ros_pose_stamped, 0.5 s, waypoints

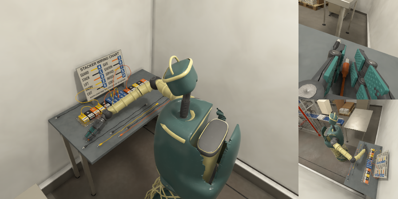R 761 119 886, 6 92 -39, 100 -7 -1, 22. Base. Camera -263 829 2212, 42 -65 -63, -83 -55 1
pose: {position: {x: 0.7612, y: 0.1192, z: 0.8856}, orientation: {x: -0.611, y: -0.567, z: -0.403, w: 0.379}}
gripper: {position: 0.0217}
base: {forward: 0.0000, left: 0.0000, turn_left: 0.000}

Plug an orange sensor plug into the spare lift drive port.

pose: {position: {x: 0.7612, y: 0.1194, z: 0.8781}, orientation: {x: -0.611, y: -0.566, z: -0.404, w: 0.379}}
